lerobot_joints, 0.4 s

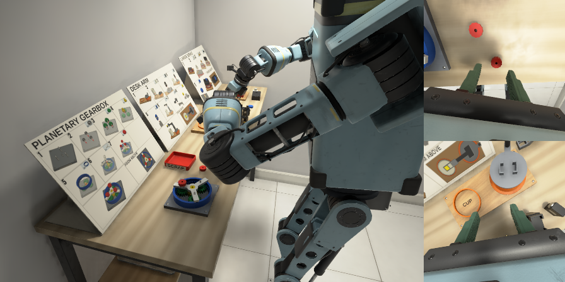R joints 33 71 -46 122 -143 72 71, 407 -395 123, 46 -16 -87, -34 -94 -1, 60. L joints 57 10 -78 96 -128 97 64, 337 -19 61, -2 0 -100, -28 -96 0, 49. Torso joints 519. Base. Camera 160 769 576, 23 -84 -49, -96 -27 0
{"right_j1.pos": 32.5, "right_j2.pos": 70.7, "right_j3.pos": -46.3, "right_j4.pos": 122.4, "right_j5.pos": -142.9, "right_j6.pos": 72.1, "right_j7.pos": 71.1, "right_grip.pos": 54, "left_j1.pos": 57.3, "left_j2.pos": 9.7, "left_j3.pos": -78.2, "left_j4.pos": 96.0, "left_j5.pos": -127.8, "left_j6.pos": 97.1, "left_j7.pos": 63.7, "left_grip.pos": 45, "t1.pos": 518.6, "forward.pos": 0.0, "left.pos": 0.0, "turn_left.pos": 0.0}

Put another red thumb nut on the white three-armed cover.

{"right_j1.pos": 32.5, "right_j2.pos": 70.7, "right_j3.pos": -46.3, "right_j4.pos": 122.4, "right_j5.pos": -142.9, "right_j6.pos": 72.1, "right_j7.pos": 71.1, "right_grip.pos": 54, "left_j1.pos": 56.0, "left_j2.pos": 9.0, "left_j3.pos": -79.7, "left_j4.pos": 92.7, "left_j5.pos": -129.5, "left_j6.pos": 94.1, "left_j7.pos": 62.4, "left_grip.pos": 29, "t1.pos": 518.6, "forward.pos": 0.0, "left.pos": 0.0, "turn_left.pos": 0.0}
